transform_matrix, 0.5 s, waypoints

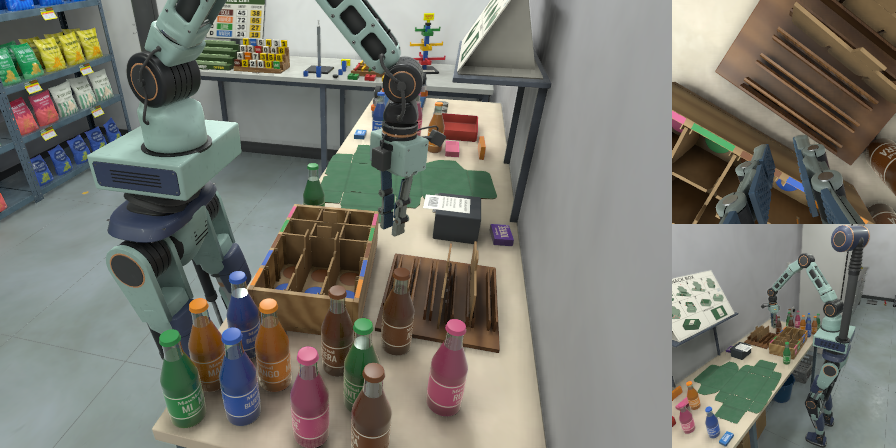R 517 -39 170, -1 0 -100, 78 -63 0, 22. Base. Camera 617 -853 655, -22 83 -52, 97 26 0
matrix: 0.630 0.777 -0.005 0.517 0.777 -0.630 0.000 -0.039 -0.003 -0.004 -1.000 0.170; gripper: 0.022
base: 0.000 0.000 0.000

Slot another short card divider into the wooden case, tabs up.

matrix: 0.081 0.997 -0.001 0.623 0.997 -0.081 -0.001 -0.057 -0.001 -0.001 -1.000 0.175
